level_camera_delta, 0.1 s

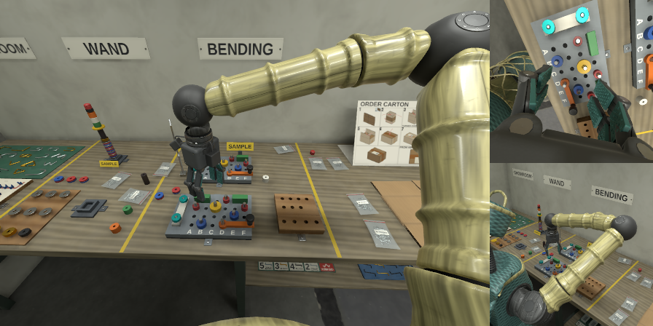R -108 371 388, 0 100 1, 57 0 82, 70. Base. Head -9 37. Camera 1325, 0 60 80, 100 0 0

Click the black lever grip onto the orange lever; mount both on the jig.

done
